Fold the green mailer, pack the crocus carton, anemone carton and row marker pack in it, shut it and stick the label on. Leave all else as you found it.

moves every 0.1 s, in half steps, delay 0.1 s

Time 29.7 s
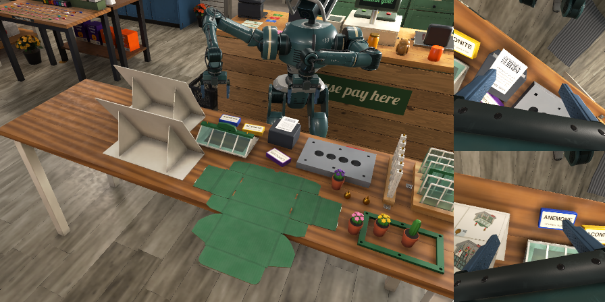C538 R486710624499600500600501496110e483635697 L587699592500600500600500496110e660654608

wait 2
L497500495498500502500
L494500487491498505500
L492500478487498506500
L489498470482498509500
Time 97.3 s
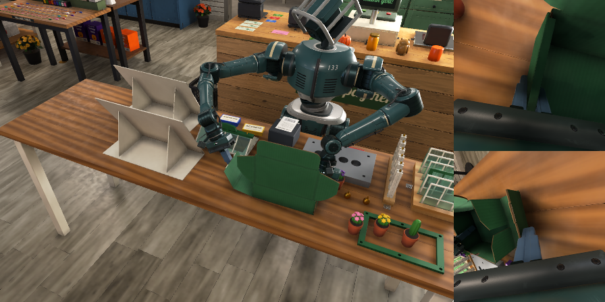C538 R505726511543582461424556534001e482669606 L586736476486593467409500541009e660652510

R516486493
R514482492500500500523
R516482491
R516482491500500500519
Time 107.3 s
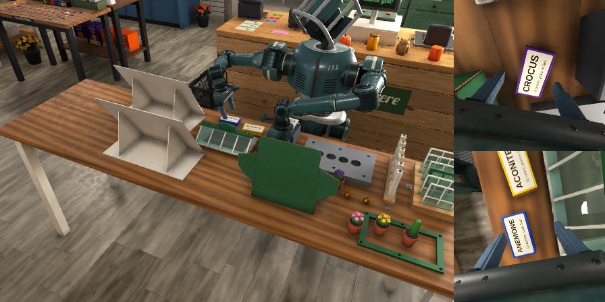C538 R503725608528595488461500408083e502686686 L556729538500600500576500565083e625652518

R481518527
hold
R498502502
hold
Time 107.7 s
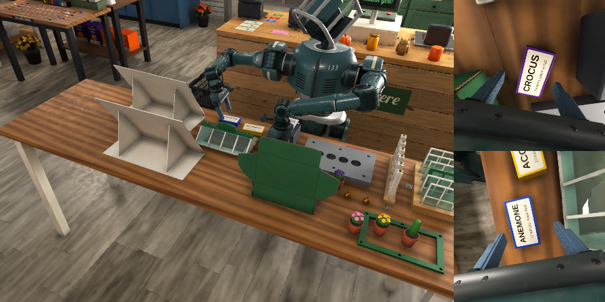C538 R500728613529595489462500407083e507686691 L556729538500600500576500565083e625652518

hold
hold
R500498500 L500498500
hold
R500498500
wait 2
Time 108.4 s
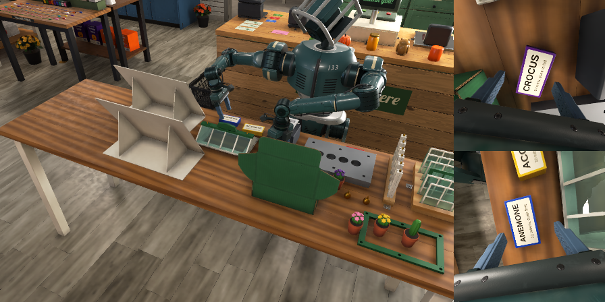C538 R500728613529595489462500407083e507686691 L556728538500600500576500565083e626652518

hold
R513508506 L503512507500502500500
R526518513 L505524515
R527528511 L504534513500502500500
R518536503500500500497e513506508 L501536504500502500497
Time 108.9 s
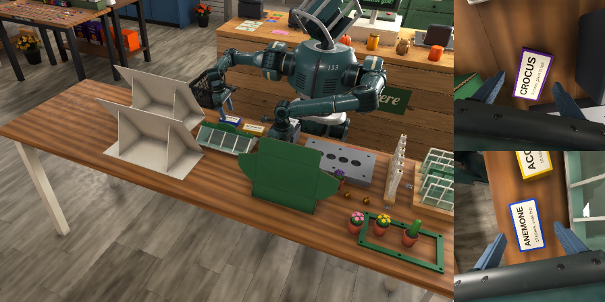C538 R503730615529595489462500407083e509686692 L557732540500600500577500564083e625653518

R513538496e506506503 L500536500
R509530495500500500497e502502502 L500530500500500500497
R504516499 L500516500
R500506498500500500497 L500504500500500500497
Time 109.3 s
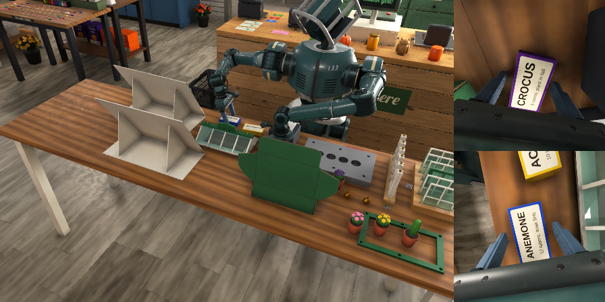C538 R506737614529595489462500407078e510687693 L557739540500600500577500564077e624657518

hold
R500500500500500500497 L500500500500500500497
hold
R500500502500500500497 L500500500500500500497
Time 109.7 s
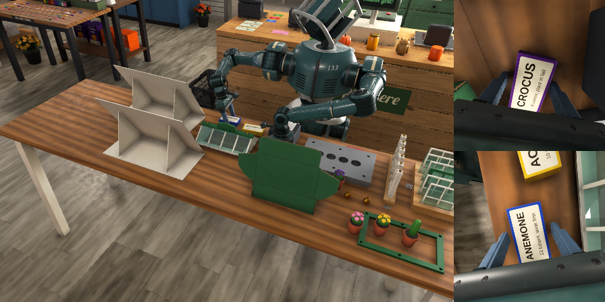C538 R506738614529595489462500407072e510687693 L557739540500600500577500564071e624657518

hold
R500500500500500500497 L500500500500500500497
hold
R500500500500500500497 L500500500500500500497
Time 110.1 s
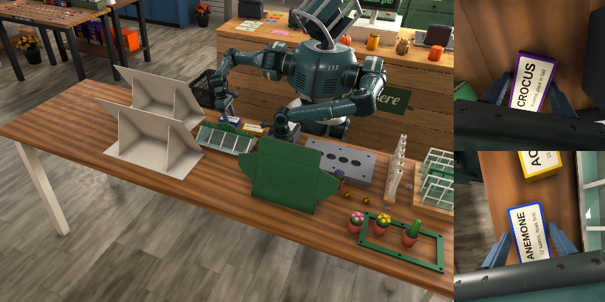C538 R506738614529595489462500407066e510687693 L557739540500600500577500564065e624657518

hold
R500500500500500500497 L500500500500500500497
hold
R500500500500500500497 L500500500500500500497
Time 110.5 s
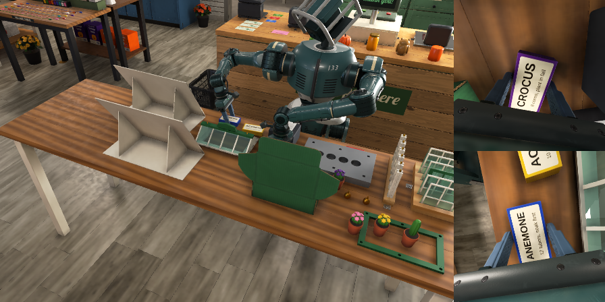C538 R506738614529595489462500407060e510687693 L557739540500600500577500564059e624657518

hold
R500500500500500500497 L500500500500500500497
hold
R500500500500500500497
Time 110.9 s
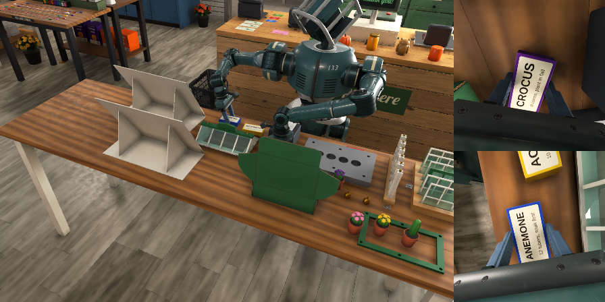C538 R506738615529595489462500407054e510687693 L557739540500600500577500564054e624657518

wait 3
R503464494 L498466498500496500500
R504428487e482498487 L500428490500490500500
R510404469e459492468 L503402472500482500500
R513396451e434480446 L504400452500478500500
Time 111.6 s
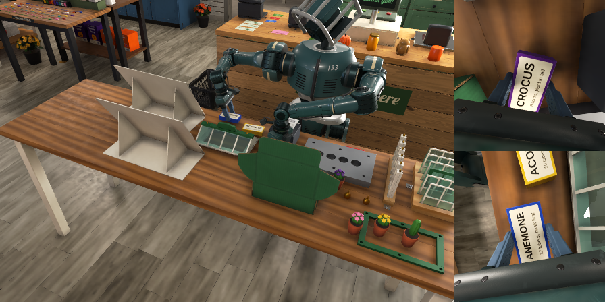C538 R507727612529595488462500407054e506686690 L557729539500600500574500567055e627651517

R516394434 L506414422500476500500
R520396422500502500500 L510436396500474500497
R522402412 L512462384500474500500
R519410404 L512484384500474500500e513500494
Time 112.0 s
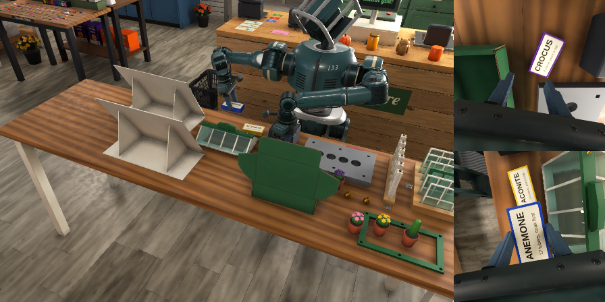C538 R509707600528595489462500408054e493678678 L558713524500600500562500579052e632646516

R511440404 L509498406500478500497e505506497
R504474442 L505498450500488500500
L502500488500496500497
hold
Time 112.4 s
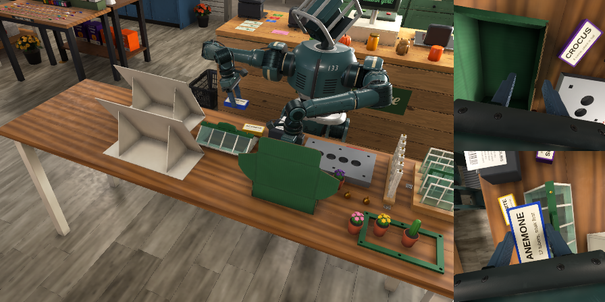C538 R512694582528595489461500408054e482663659 L560711505500600501549499587047e634647515

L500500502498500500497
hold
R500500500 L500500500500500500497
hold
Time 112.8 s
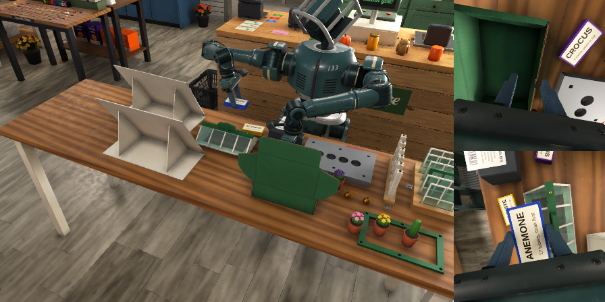C538 R512694582528595488461500408054e482663659 L560711505500600500549500587041e634647515

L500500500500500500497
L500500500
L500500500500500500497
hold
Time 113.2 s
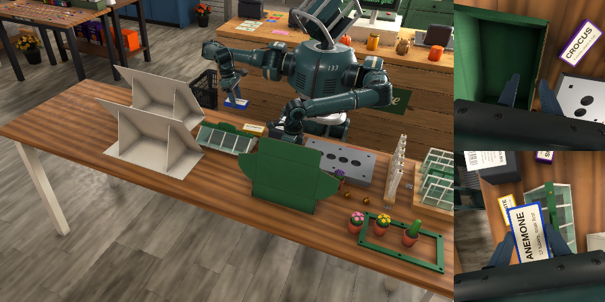C538 R512694582528595488461500408054e482663659 L560711505500600500549500587032e634647515

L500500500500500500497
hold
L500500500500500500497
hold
